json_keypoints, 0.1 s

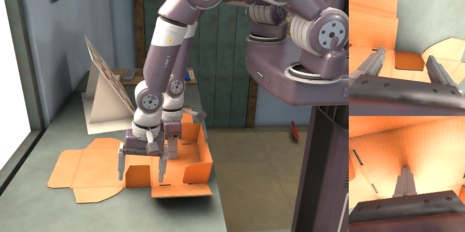R 398 71 15, -1 6 -100, -1 100 6, 0. L 489 213 44, 13 0 -99, 99 1 13, 93. Base. Camera 448 990 574, -6 -90 -42, -100 6 -1
{"right": {"points": [399.1, 63.4, 134.8, 398.6, 60.9, 14.4, 398.3, 80.8, 15.6]}, "left": {"points": [473.2, 212.6, 162.7, 544.9, 213.2, 51.2, 433.2, 212.2, 36.3]}, "base": [0.0, 0.0, 0.000]}

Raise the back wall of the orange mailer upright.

{"right": {"points": [399.1, 63.3, 130.5, 398.3, 60.9, 10.1, 398.0, 80.8, 11.3]}, "left": {"points": [473.0, 213.4, 160.3, 545.8, 214.3, 49.5, 434.2, 212.7, 33.5]}, "base": [-0.1, 0.1, 0.000]}
